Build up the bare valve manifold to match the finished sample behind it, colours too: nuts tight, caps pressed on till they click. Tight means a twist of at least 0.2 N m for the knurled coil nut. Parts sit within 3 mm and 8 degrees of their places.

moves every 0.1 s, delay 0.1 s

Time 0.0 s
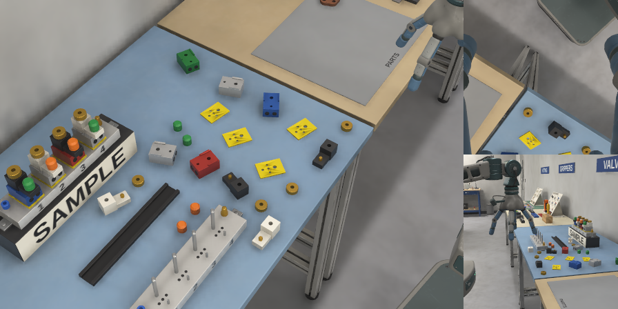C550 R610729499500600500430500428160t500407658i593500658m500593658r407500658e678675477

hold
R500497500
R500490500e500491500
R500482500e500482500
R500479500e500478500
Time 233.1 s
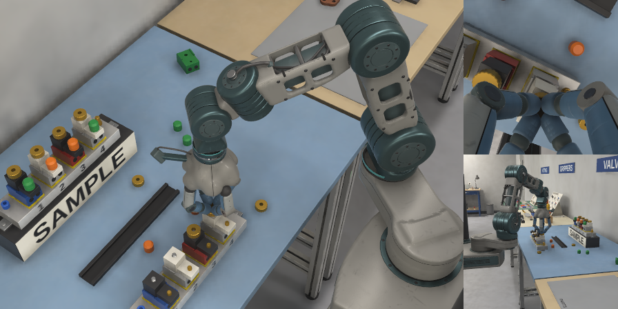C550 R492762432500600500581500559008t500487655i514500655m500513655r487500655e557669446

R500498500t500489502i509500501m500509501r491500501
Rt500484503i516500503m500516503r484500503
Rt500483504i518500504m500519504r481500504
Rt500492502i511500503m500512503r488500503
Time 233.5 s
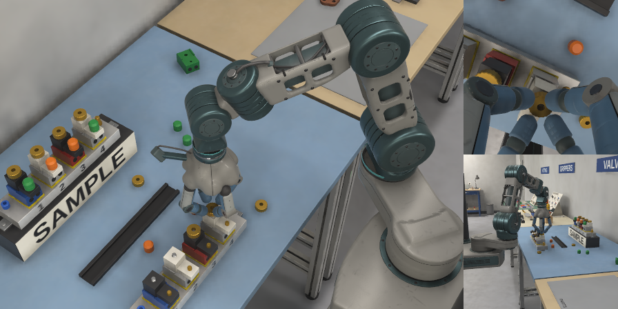C550 R492762432500600500582500557028t500475657i523500656m500522656r478500656e557669446

Ri504500501m500505501r496500501
R503494503t500504499i495500499m500494499r505500499
R509483506500499500500t500510497i486500495m500485495r515500495
R517483512500488500500t500504498i495500498m500495498r505500498
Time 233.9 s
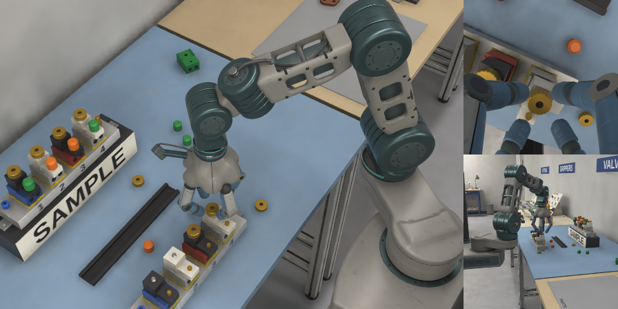C550 R493760433500600500582500557036t500472657i528500657m500527657r472500657e558669446

R524497517500471500500t500499501i502500501m500503501r498500501
R527510519500460499500
R526515518500456499500
R523516516500456500500m500502501
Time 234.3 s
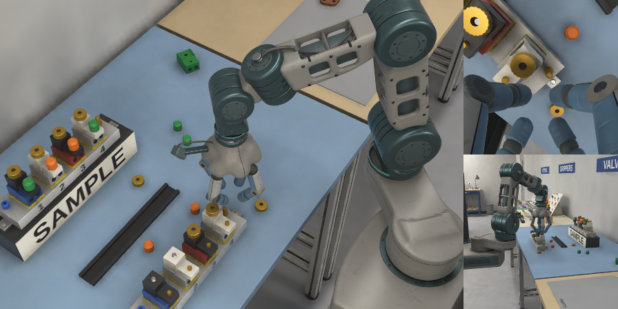C550 R503759440500600500550500587034t500473657i526500657m500526657r474500657e568667449

R522517516500456500500
R522519515500455500500
R521523515500455500500
R518526513500464499500
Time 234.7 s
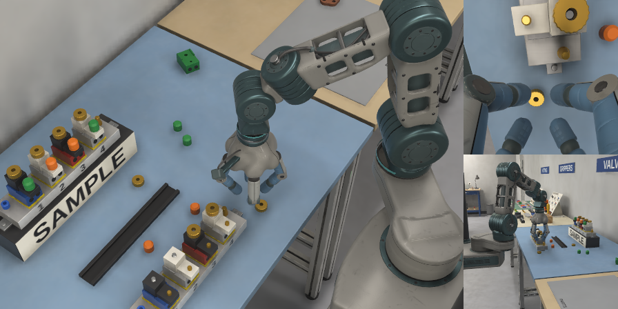C550 R513767446500600500485500599035t500473658i527500657m500527658r473500657e575666451

R513529509500478499500
R507523505500490500500
R503511502
hold
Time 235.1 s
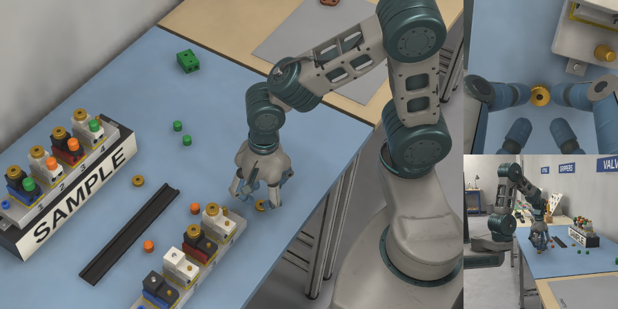C550 R517778450500600500457500590035t500473658i527500657m500527658r473500657e573667452

R500500500500500500500
hold
hold
R501507500
R501514500
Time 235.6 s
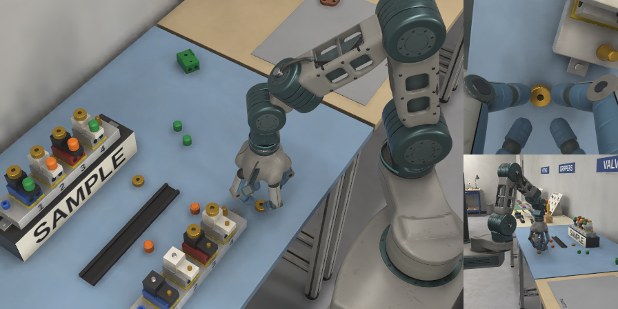C550 R517778450500600500457500590035t500473658i527500657m500527658r473500657e573667452

R500517500
R500516500e490506500
R500512500e493505500
R500507500e496502500
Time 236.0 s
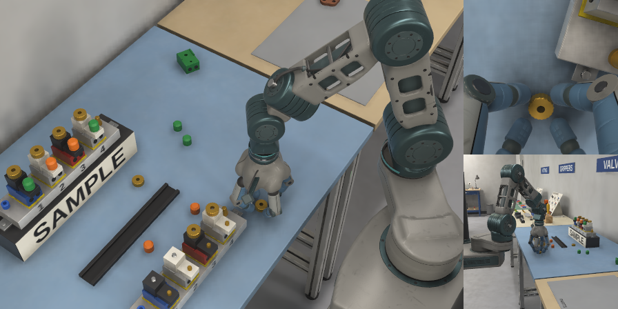C550 R518785450501600500457500591035t500473658i527500657m500527658r473500657e569669452

R500503500e498500500
Re499501500
hold
Rt500511500i489500500m500489500r511500500
Rt500504498i495500498m500495498r505500498
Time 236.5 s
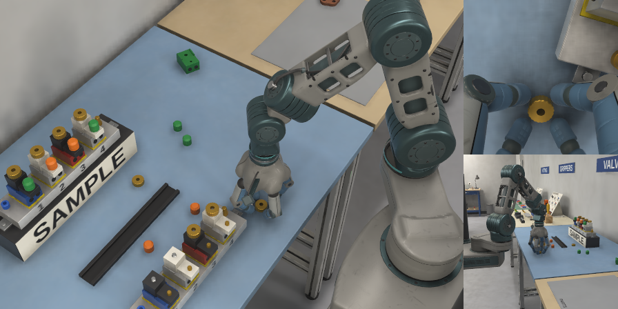C550 R518786450500600500457500591035t500473658i527500657m500527657r473500657e568669452

R500503500t500508497i489500496m500488496r511500496
Rt500510495i485500493m500484493r515500493
Ri486500494m500486494
Rt500509497
hold
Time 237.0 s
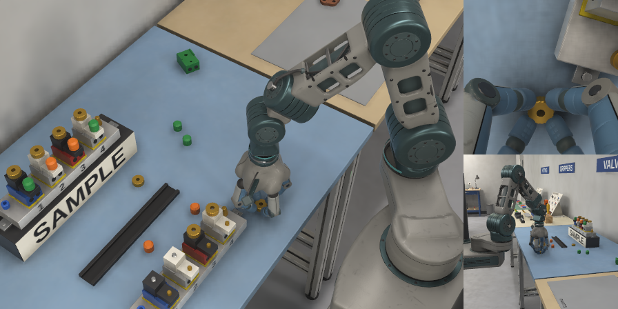C550 R518786450500600500458500591021t500480656i520500656m500520656r480500656e568669452

hold
R501487499
R501472499500499500500
R499458499500496500500
R497453497500491500500
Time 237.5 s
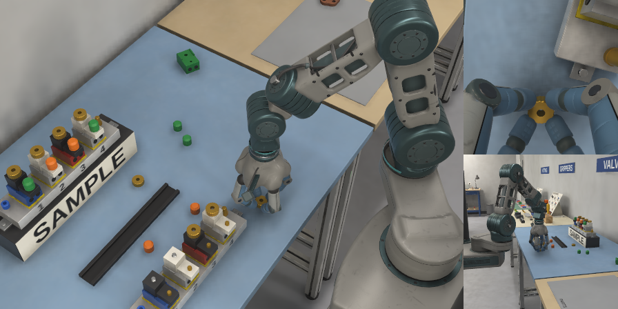C550 R518780450500600500457500590021t500480657i520500656m500520656r480500657e572668452

R491460492500475500500
R486473486500460499500
R483484483500452499500
R482490483500451499500
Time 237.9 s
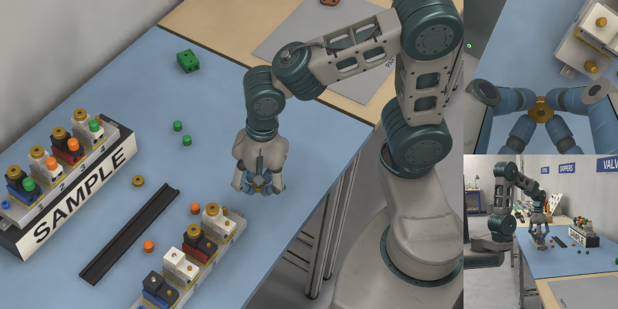C550 R515764446499600500429500570021t500480657i520500656m500520656r480500657e579666452

R483493483500451500500
R483494483500451500500
R483496483500451500500
R484496484500452500500
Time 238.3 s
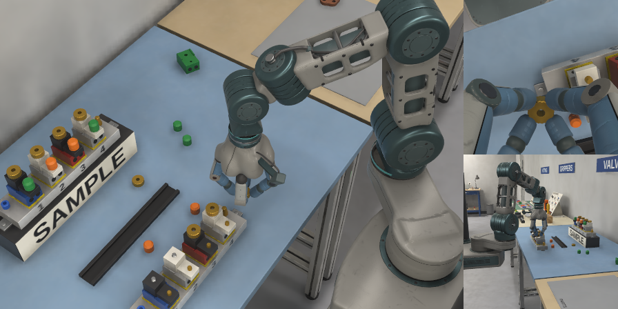C550 R506760438500600500400500495021t500480657i520500656m500520656r480500657e570666449

R484496484500452500500
R485496484500451500500
R485497484500451500500
R485497485500451500500
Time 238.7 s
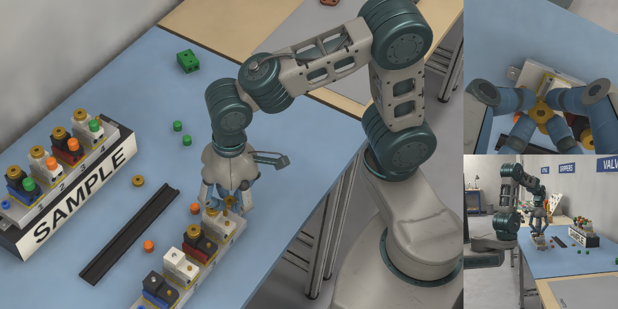C550 R500759432500600500422500437021t500480657i520500656m500520656r480500657e565667447

R484496485500451501500
R484496485500452501500
R485496484500452500500
R485496484500451500500
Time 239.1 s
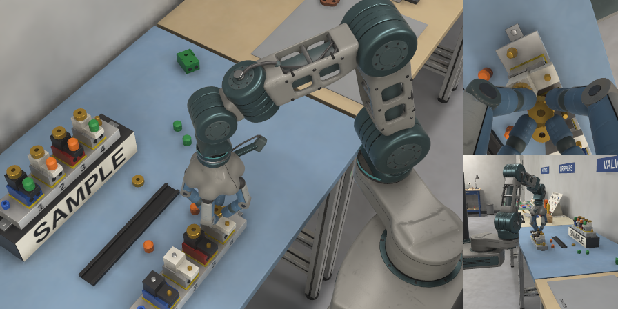C550 R493757426500600500484500401021t500480657i520500656m500520656r480500657e559668444

R484497484500451501500e486507493
R484496484500452501500
R484496483500451500500
R482497481500451500500
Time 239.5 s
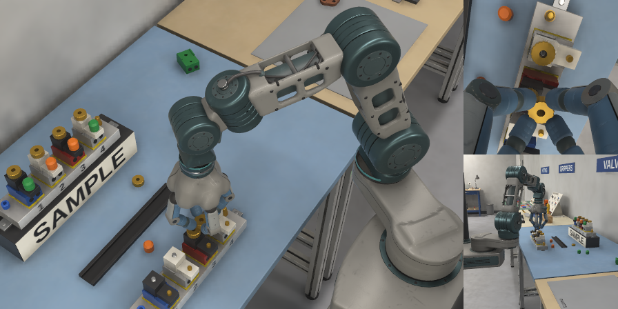C550 R487756419500600500554500416021t500480657i520500656m500520656r480500657e552670441

R480498480500451500500
R481500481500453501500
R482509482500464501500
R486515485500477500500
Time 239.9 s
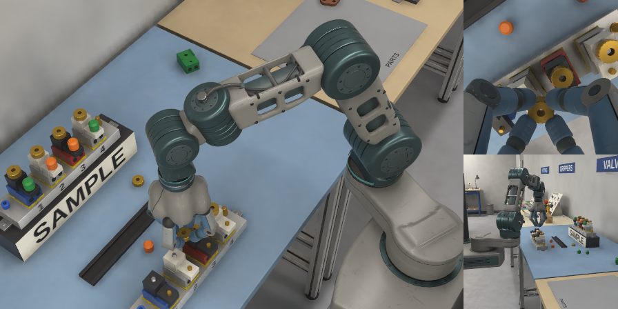C550 R478755411500600500596500472021t500480657i520500656m500520656r480500657e543673436

R492513492500488500500
R498507498
R501503500i487499494r514499493
R500502500
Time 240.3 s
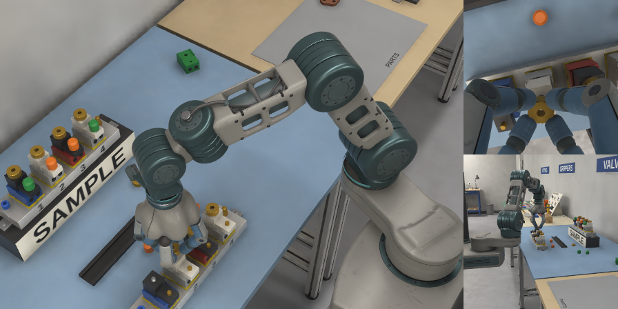C550 R475760407500600500600500494021t500480657i520500656m500520656r480500657e538675433

hold
hold
hold
R500502500
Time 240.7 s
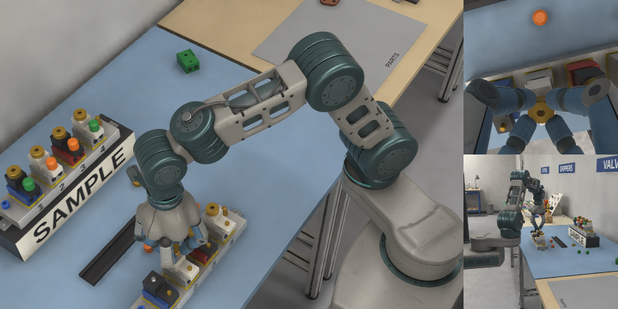C550 R474761407500600500600500494021t500480657i520500656m500520656r480500657e538675433

R500504501
R500504501500499500500
R500503500i487499494r514499493
R500503500i487499494r514499493
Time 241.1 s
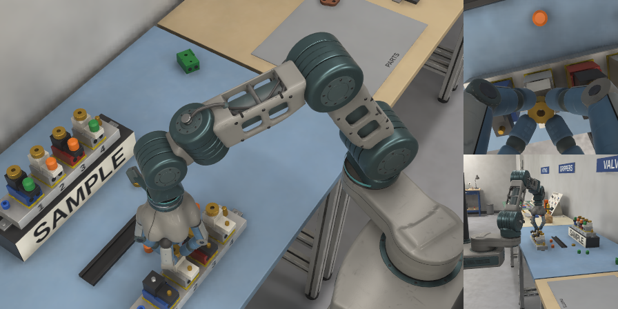C550 R474762407500600500600500495021t500480657i520500656m500520656r480500657e538675433

R500503500i487499494r514499493
R500502500i487499494r514499493
R500501500i487499494r514499493
Ri487499494r514499493
Ri487499494r514499493
Ri487499494r514499493
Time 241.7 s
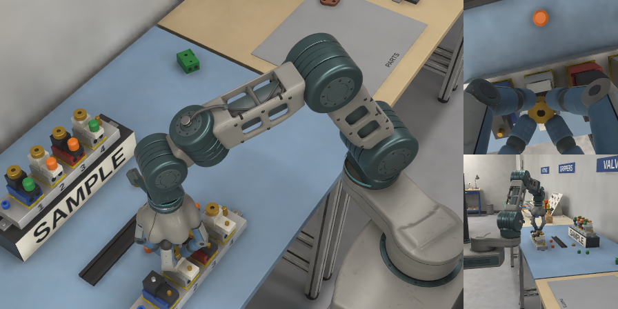C550 R474763407500600500600500495021t500480657i520500656m500520656r480500656e538675433

Ri487499494r514499493
R500501500500504500500i487499494r514499493
R500501500500525500500i487499494r514499493
R500501500500548500500i487499494r514499493
R500501500500559500500i487499494r514499493e501502501
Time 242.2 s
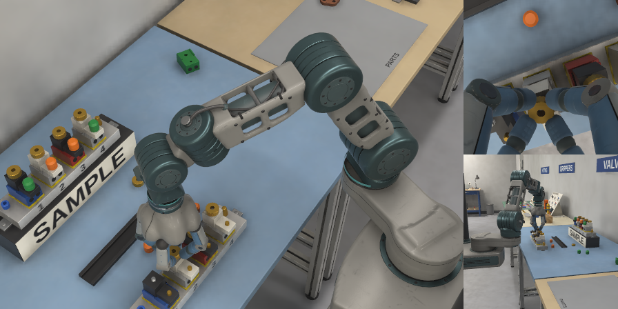C550 R474763407500600500596500471021t500480657i520500656m500520656r480500656e538675433

R500501500500561500500i487499494r514499493
R500501500500561500500i487498494r514498493
R500501500500561500500i487498494r514498493
R500501500500560500500i487498494r514498493
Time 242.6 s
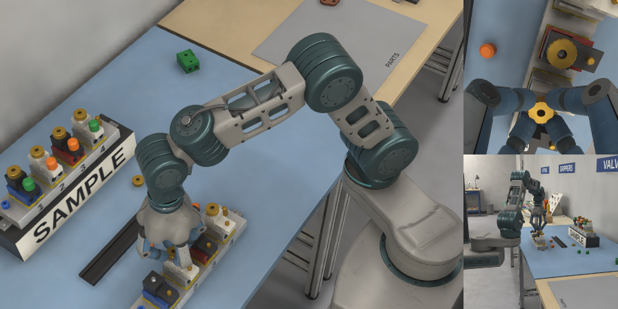C550 R474763407500600500537500407021t500480657i520500656m500520656r480500656e538675433

R500501500500560500500i487498494r514498493
R500501500500561500500i487498494r514498493
R500501500500561500500i487498494r514498493
R500501500500560500500i487498494r514498493
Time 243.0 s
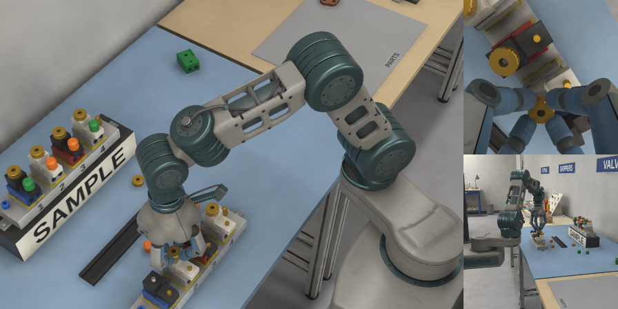C550 R474763407500600500450500413021t500480657i520500656m500520656r480500656e538675433

R500501500500560500500i487498494r514498493e500503501
R500501500499560500500i487498494r514498493
R500501500499560500500i487498494r514498493
R500501500500561500500i487498494r514498493
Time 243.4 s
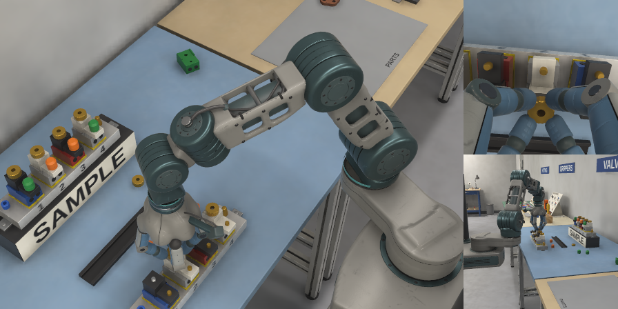C550 R474763407500600500401500485021t500480657i520500656m500520656r480500656e538675433

R500501500500561500500i487498494r514498493
R500501500500560500500i487498494r514498493
R500501500500560500500i487498494r514498493
R500501500500561500500i487498494r514498493
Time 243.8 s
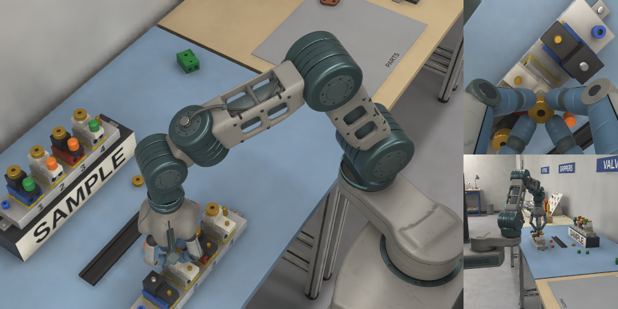C550 R474763407500600500426500568021t500480657i520500656m500520656r480500656e537674432

R500501500500561500500i487498494r514498493
R500501500500560500500i487498494r514498493
R500501500500560500500i487498494r514498493e501501501
R500501500500560501500i487498494r514498493
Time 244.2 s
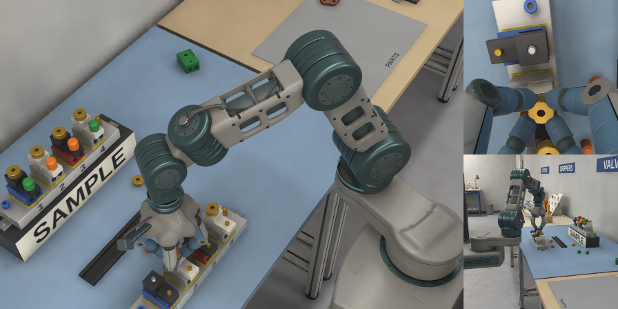C550 R474763407500600500518500598021t500480657i520500656m500520656r480500656e537673432

R500501500500556500500i487498494r514498493
R500501500500536500500i487498494m500488495r514498493
Ri487498494r514498493
R500500500500502500500i487498494r514498493
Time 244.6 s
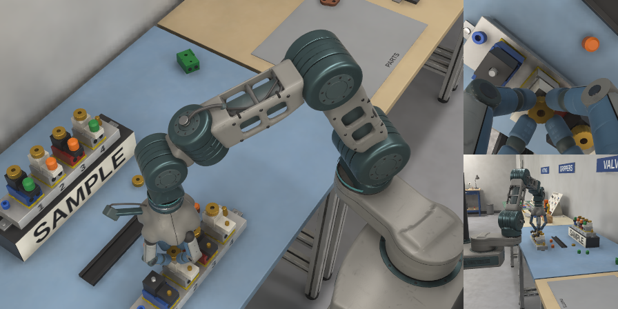C550 R474763407500600500566500575021t500480657i520500656m500520656r480500656e537673432

Ri487498494r514498493
R500501500i487498494r514498493
Rt500506497i490498496m500490496r511498495
Rt500502500i497499499m500497499r504499499
Rt500499500i501500500m500501500r499500500
Rt500497500i503500500m500503500r497500500
Rt500495500i505500500m500505500r495500500
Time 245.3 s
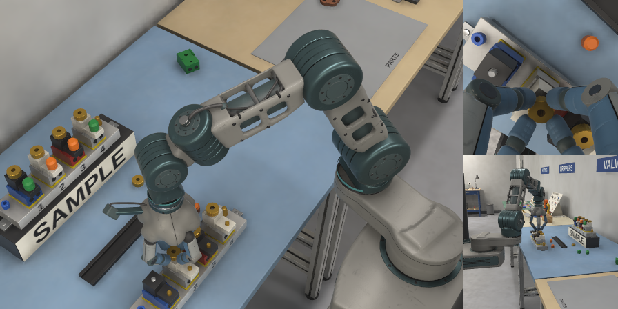C550 R474763407500600500567500575024t500479657i522500657m500522657r479500657e537673432

Rt500491500i508500500m500508500r492500500
Rt500493500
Rt500496500m500504500
R500499500500496500500i501500501
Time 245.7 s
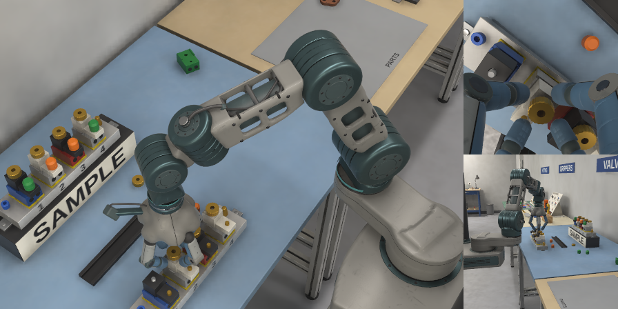C550 R474764407500600500567500575039t500471657i529500657m500529657r472500657e537673432

R500499500500475500500i500500501
R500498500500453500500
R500498500500442500500
R500499500500440500500
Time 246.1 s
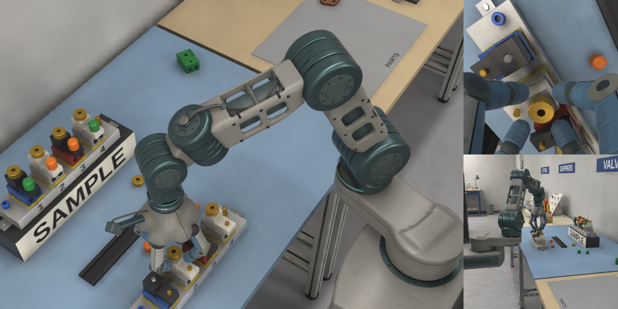C550 R474763407500600500526500597040t500471657i529500658m500529657r471500657e537673432

R500500500500439500500
R500500501500439500500
R500500501500440500500
R500500500500440500500e501504502
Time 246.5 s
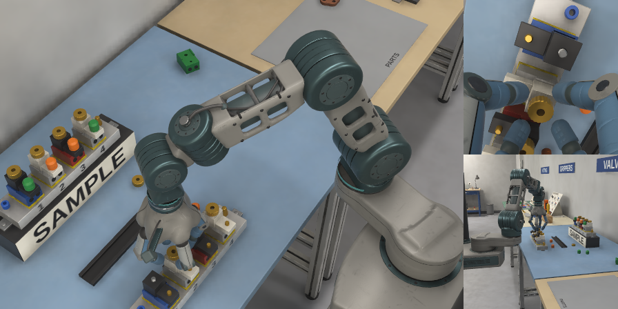C550 R474763407500600500440500580040t500471657i529500658m500529657r471500657e537673432

R500500500500440500500
R500500500500440500500
R500500500500440500500
R500500500500440500500
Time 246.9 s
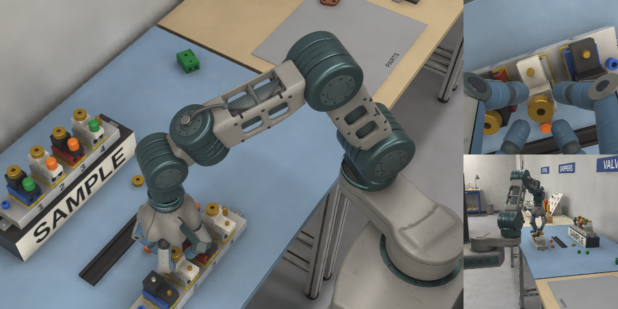C550 R474763407500600500400500503040t500471657i529500658m500529657r471500657e538674433

R500500500500440500500
R500500500500440500500
R500500500500439500500
R500500500500439500500
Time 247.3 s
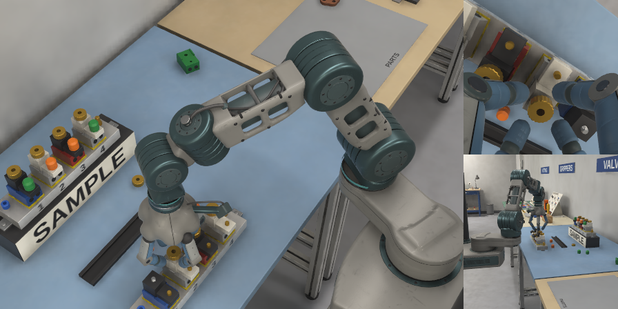C550 R474763407500600500435500424040t500471657i529500658m500529657r471500657e538674433

R500500500501440500500
R500500500501440500500e501503500
R500500499500440500500
R501500500500440500500
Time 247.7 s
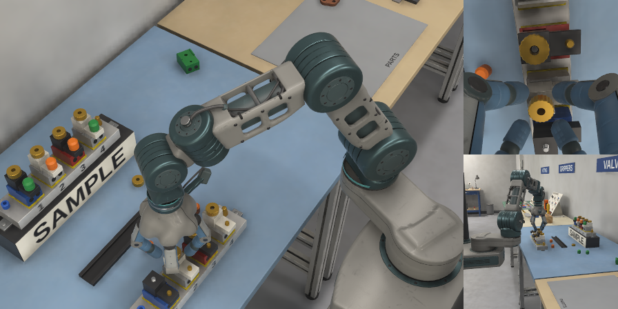C550 R474763407500600500519500402040t500471657i529500658m500529657r471500657e538675433

R500500500500440500500
R500500500500440500500t500505501i494500500m500495501r505500501
R500500500500440500500t500511501i487500500m500489501r511500501
R500500500500443500500t500511500m500489500r511500500
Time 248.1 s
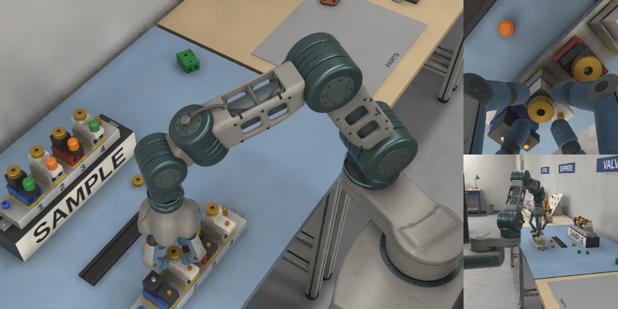C550 R474763407500600500588500453036t500473658i527500658m500528658r472500657e538675433

R500500500500464500500t500502499i496500499m500497499r503500499
Rt500504497i492500495m500493496r507500496
Rt500508496i487500493m500488494r512500494
R500499500500500501500t500507497i489500494m500490495r510500495
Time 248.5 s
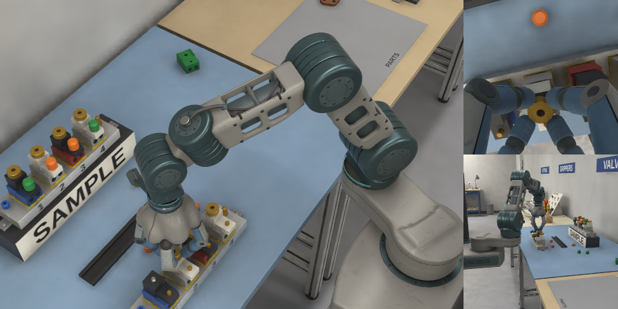C550 R474763407500600500600500495023t500479657i520500657m500521657r479500657e537675433

Ri490500496m500491496r509500496
R500499500500500500500i490500495
R500499500500504500500
R500500500500525500500
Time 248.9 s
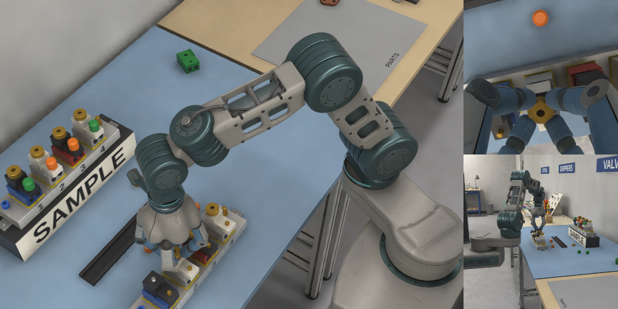C550 R474763407500600500600500494022t500480657i520500657m500521657r479500657e538675433

R500500499500548500500e501503501
R500500499500558500500
R500500500500560500500t500507497i487500494m500489495r511500495
R500500500500561500500t500508496i486500493m500487494r513500494
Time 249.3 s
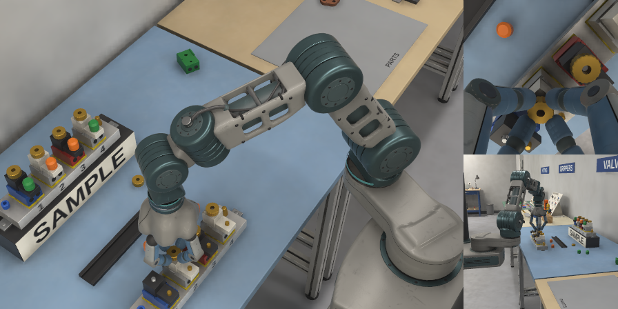C550 R474764407500600500574500432022t500480657i520500657m500520657r480500657e538676433

R500500500500561500500i485500493
R500500500500560500500
R500500500500560500500
R500500500500560500500
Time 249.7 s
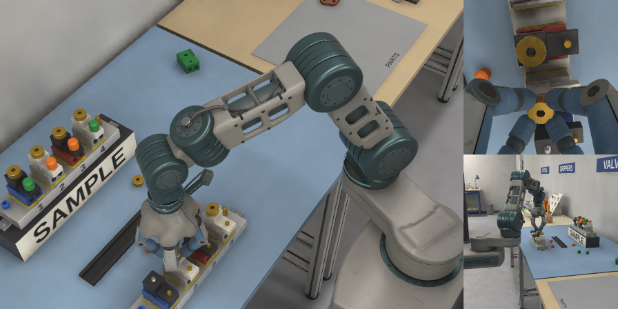C550 R474764407500600500493500400021t500480656i520500657m500520657r480500657e538675433

R500500500500560500500
R500500500500561500500
R500500500500561500500e501502501
R500500500500560500500
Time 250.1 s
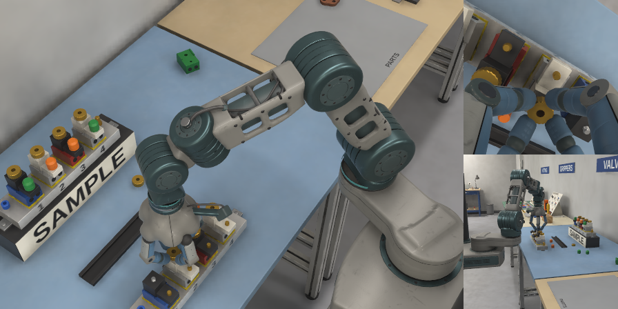C550 R474764407500600500417500444021t500480656i520500657m500520657r480500657e538674432

R500499500500560500500
R500500500500561500500
R500499500500561500500
R500499500499560500500
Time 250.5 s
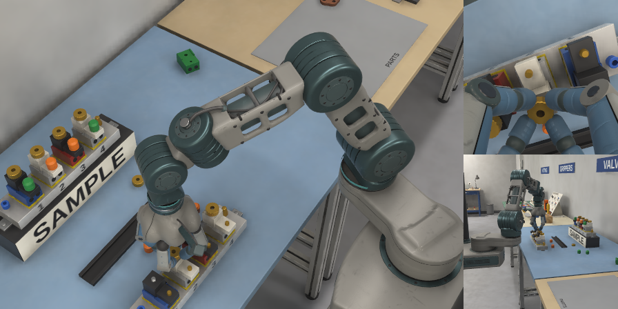C550 R474764407500600501405500530021t500480656i520500657m500520657r480500657e537674432

R500500500500560500500
R500499500500560500500
R500499500500560500500e500501501
R500499500500560501500
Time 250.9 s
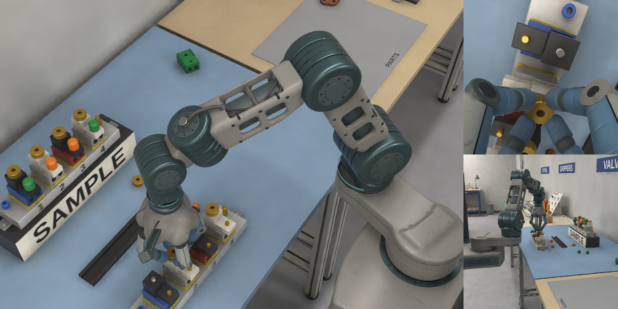C550 R474764407501600500463500593021t500480656i519500657m500520657r480500657e537674432

R500499500500561501500t500506498i489499495m500490495r510499495
R500499500500561500500t500502499i496500498m500497498r503500498
R500499500500552500500t500499500i501500500m500501500r499500500
R500499500500511500500t500497500i503500500m500503500r497500500
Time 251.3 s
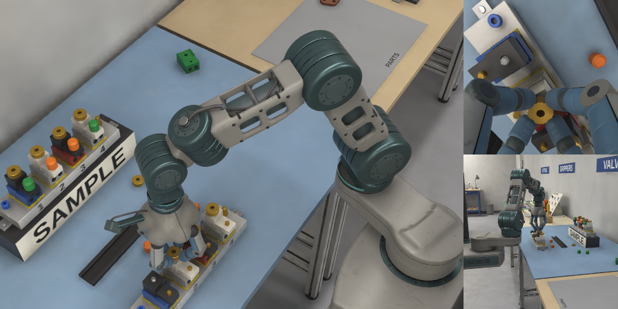C550 R474764407500600500549500587023t500480657i520500657m500521657r479500657e537673432

R501498500500466500500t500495500i505500500m500505500r495500500
R501498500500444500500t500492500i509500500m500508500r493500500
R500499500500439500500i507500500
R500500500500439500500m500504500
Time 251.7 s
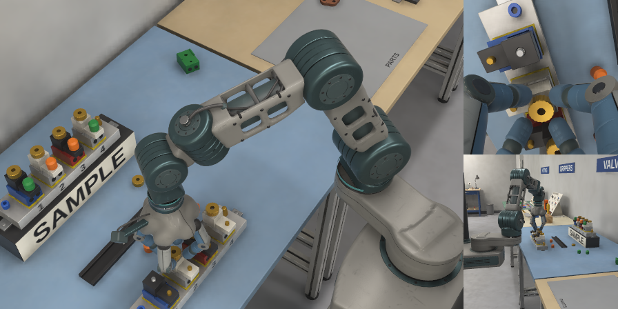C550 R474763407500600500504500600035t500473657i527500657m500527657r473500657e537673432

R500500500500440500500e501504502
R500500500500440500500t500500501
R500500501500439500500
R500500500500439500500
